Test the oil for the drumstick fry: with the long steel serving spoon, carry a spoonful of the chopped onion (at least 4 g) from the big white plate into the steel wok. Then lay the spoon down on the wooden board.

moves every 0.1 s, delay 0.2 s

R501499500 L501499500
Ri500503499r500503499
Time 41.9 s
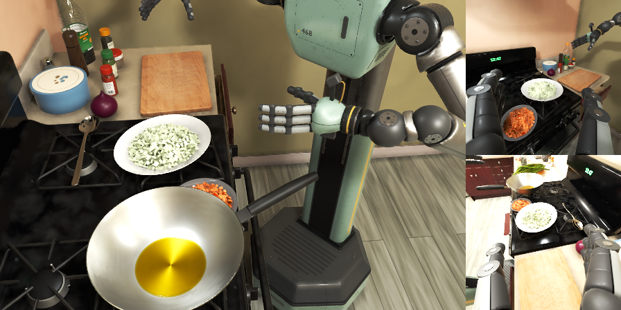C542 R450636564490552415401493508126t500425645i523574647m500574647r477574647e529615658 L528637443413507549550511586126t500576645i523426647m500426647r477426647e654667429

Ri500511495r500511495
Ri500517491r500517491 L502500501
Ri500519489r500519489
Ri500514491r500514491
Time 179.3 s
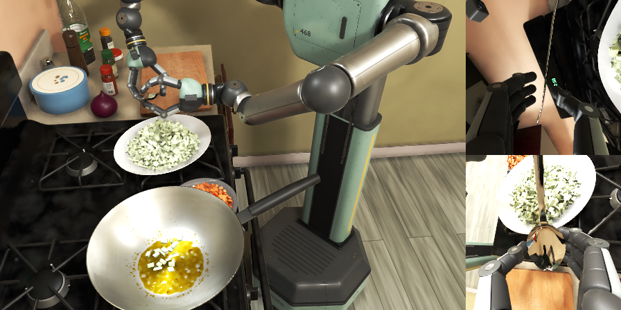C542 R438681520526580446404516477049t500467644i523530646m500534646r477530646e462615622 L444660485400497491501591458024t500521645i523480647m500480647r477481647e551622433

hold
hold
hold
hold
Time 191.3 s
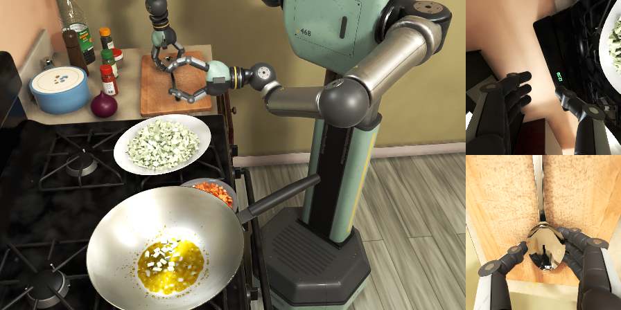C542 R439705611509600501403509476049t500467644i523529646m500533646r477529645e487591641 L463648487400497491501591458040t500529645i523472647m500472647r477472647e559626426

hold
hold
hold
hold
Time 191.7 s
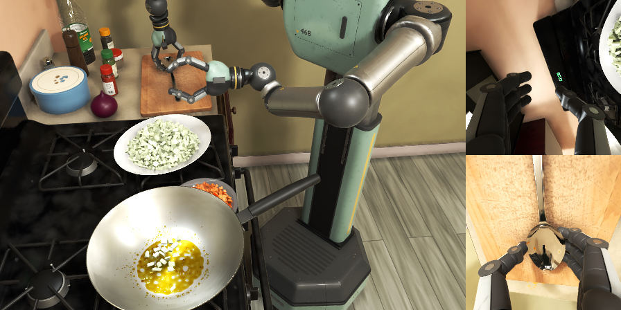C542 R439705611509600501403509476049t500467644i523529646m500533646r477529645e487591641 L463648487400497491501591458040t500529645i523472647m500472647r477472647e559626426

hold
hold
hold
hold
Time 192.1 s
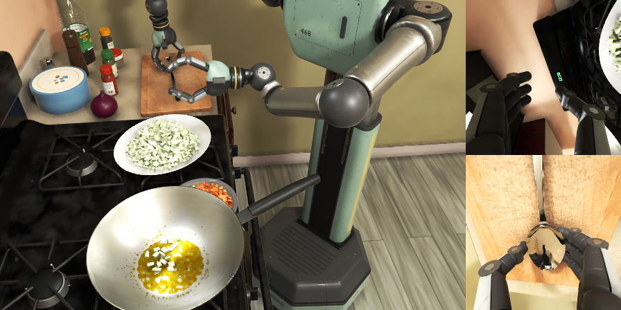C542 R439705611509600501403509476049t500467644i523529646m500533646r477529645e487591641 L463648487400497491501591458040t500529645i523472647m500472647r477472647e559626426

hold
hold
hold
hold
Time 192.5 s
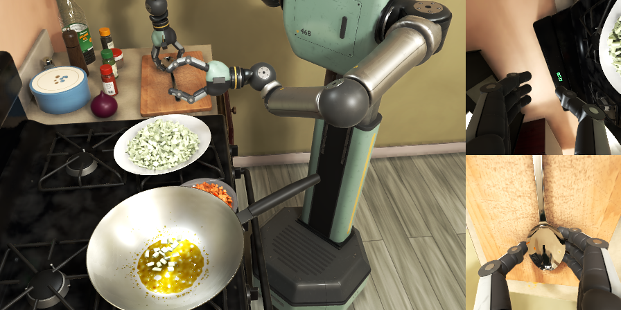C542 R439705611509600501403509476049t500467644i523529646m500533646r477529645e487591641 L463648487400497491501591458040t500529645i523472647m500472647r477472647e559626426

hold
hold
hold
hold
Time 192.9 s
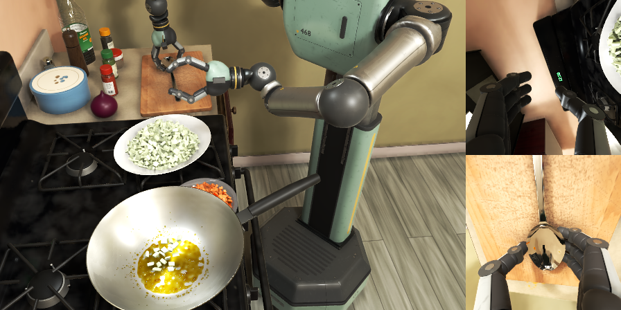C542 R439705611509600501403509476049t500467644i523529646m500533646r477529645e487591641 L463648487400497491501591458040t500529645i523472647m500472647r477472647e559626426

hold
hold
hold
hold
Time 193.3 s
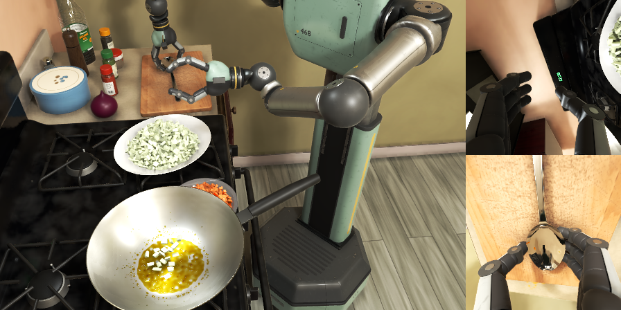C542 R439705611509600501403509476049t500467644i523529646m500533646r477529645e487591641 L463648487400497491501591458040t500529645i523472647m500472647r477472647e559626426

hold
Rt500522495i500489498m500483497r500491499
Rt500509498i500496499m500493499r500496499
Rt500499500i500501500m500500501r500501500
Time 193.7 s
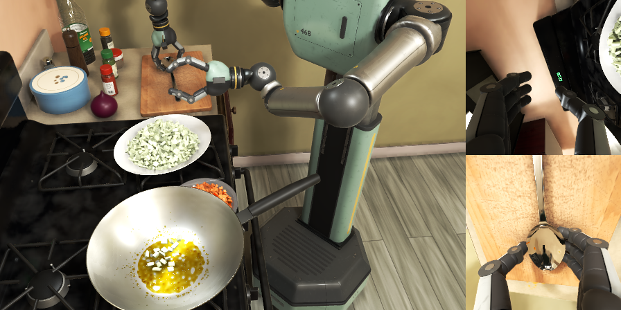C542 R439705611509600501403509476049t500467644i523529646m500533646r477529645e487591641 L463648487400497491501591458040t500529645i523472647m500472647r477472647e559626426

Rm500501500
Ri500501500m500501500r500501500
Rt500501500i500501500m500501500r500501500
Rt500499500i500502500m500502500r500502500
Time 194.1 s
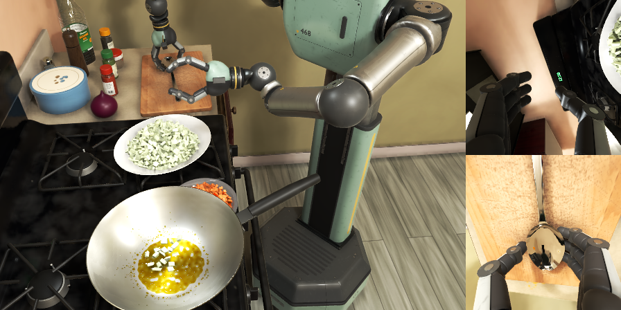C542 R439705611509600501403509476053t500464645i523530646m500534647r477530646e487591641 L463648487400497491501591458040t500529645i523472647m500472647r477472647e559626426

Rt500495500i500508500m500506500r500508500
Rt500490500i500514500m500511500r500511501
Rt500487500i500514501m500515500r500513501
Rt500490500m500515499r500510500
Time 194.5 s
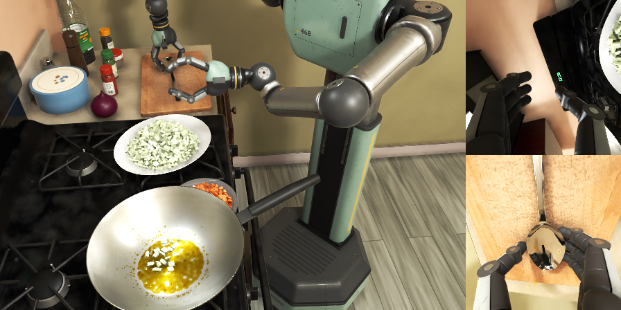C542 R439705611509600501403509476056t500463645i523533646m500537647r477533646e487591641 L463648487400497491501591458040t500529645i523472647m500472647r477472647e559626426

Rt500494500i500505500m500513499r500506500
Rt500498500m500509499
hold
Rm500499500r500502500
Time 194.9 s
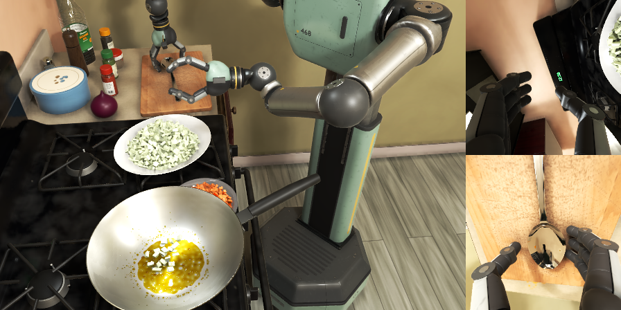C542 R439705611509600501403509476082t500452645i523546647m500552646r477545646e487591641 L463648487400497491501591458040t500529645i523472647m500472647r477472647e559626426

Rm500494501
Rm500492501r500503500
Rm500493500
Rm500493500
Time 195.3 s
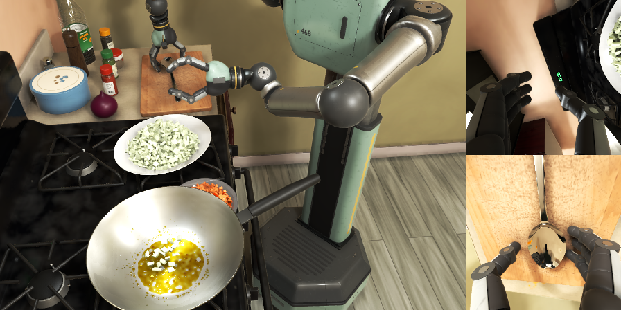C542 R439705611509600501403509476085t500452645i523547646m500554646r477546646e487591641 L463648487400497491501591458040t500529645i523472647m500472647r477472647e559626426

Rm500494500
Rm500498501r500501501
R501494500
R501486500m500501500
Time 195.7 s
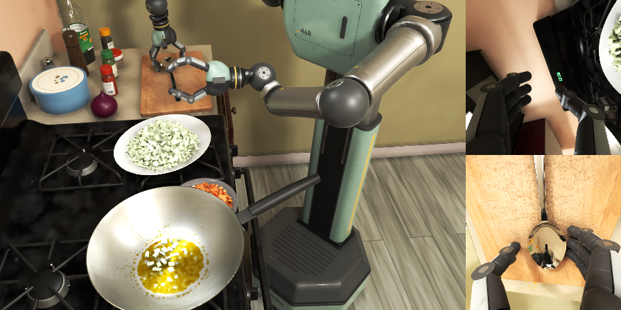C542 R439705611509600501403509476077t500452645i523547646m500547646r477547646e487591641 L463648487400497491501591458040t500529645i523472647m500472647r477472647e559626426

R502480500m500501500r500499500
R503478500501500501500
R504477500502500503500
R505475498503500507500
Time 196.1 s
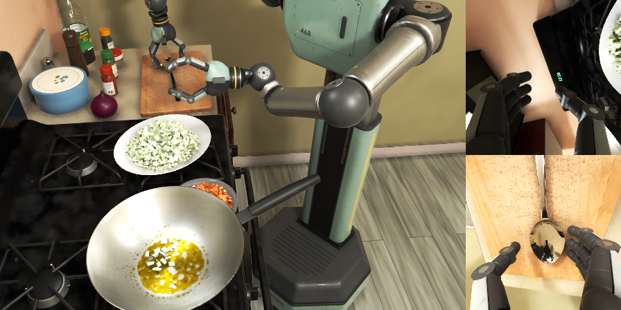C542 R439701611509600501403509476077t500451645i523547646m500546647r477548647e489589641 L463648487400497491501591458040t500529645i523472647m500472647r477472647e559626426

R508473497505500511500
R510470496506500514500
R511470496507500515500
R510472496507500515500
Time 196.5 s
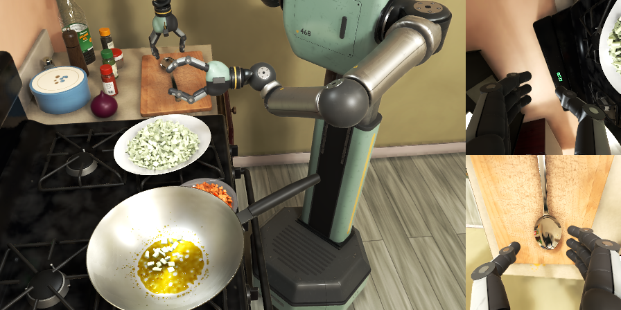C542 R440690611499600506403500476078t500451645i523547646m500547647r477547647e496583643 L463648487400497491501591458040t500529645i523472647m500472647r477472647e559626426

R508478497505500512500
R506485498503500508500
R503492499502500504500
R502497500
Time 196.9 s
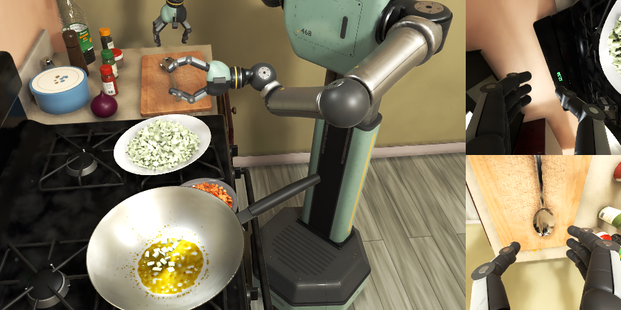C542 R443679609478596515405482475078t500451645i523547646m500547647r477547647e508577645 L463648487400497491501591458040t500529645i523472647m500472647r477472647e559626426

hold
hold
R502498500500500501500
hold
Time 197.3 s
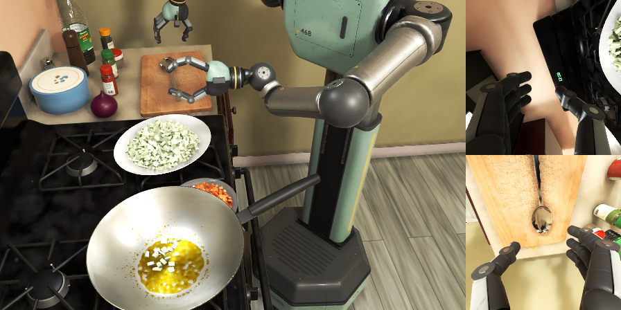C542 R444677609475595516405479475078t500451645i523547646m500547647r477547647e509576645 L463648487400497491501591458040t500529645i523472647m500472647r477472647e559626426

hold
hold
hold
hold
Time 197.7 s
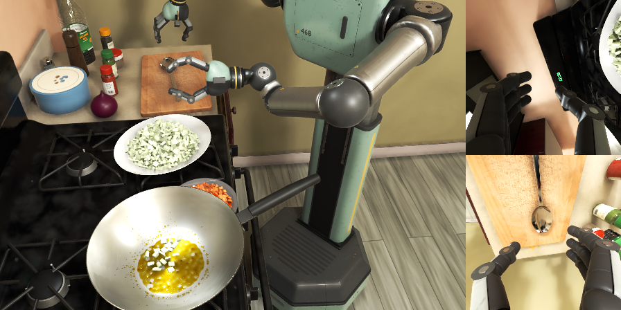C542 R444677609474595516406478475078t500451645i523547646m500547647r477547647e510576645 L463648487400497491501591458040t500529645i523472647m500472647r477472647e559626426

hold
hold
hold
R501499500
